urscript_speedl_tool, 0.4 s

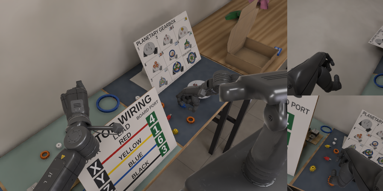R 184 861 754, -17 97 -18, -71 1 70, 15, tips 17 26 107, 17 68 108, 7 43 74, -10 40 66, -21 39 59. L -211 613 578, -27 67 69, 11 74 -67, 19, tips 16 -23 106, 17 -71 108, 6 -43 74, -10 -40 66, -21 -39 60. Base. Camera 958, 0 72 70, 100 0 0

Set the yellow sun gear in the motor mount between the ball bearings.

speedl(in_tool([0.116, -0.022, 0.113, 0.01, 0.12, -0.11]), a=5) # right
rq_move(215) # right
set_thumb([0.000, 0.000, 0.000]) # right
set_index([0.000, 0.000, 0.000]) # right
set_middle([0.000, 0.000, 0.000]) # right
set_ring([0.000, 0.000, 0.000]) # right
set_little([0.000, 0.000, 0.000]) # right
speedl(in_tool([-0.001, 0.000, 0.000, 0.00, 0.00, 0.00]), a=5) # left
rq_move(204) # left
set_thumb([0.000, 0.000, 0.000]) # left
set_index([0.000, 0.000, 0.000]) # left
set_middle([0.000, 0.000, 0.000]) # left
set_ring([0.000, 0.000, 0.000]) # left
set_little([0.000, 0.000, 0.000]) # left
set_base([0.000, 0.000, 0.000])
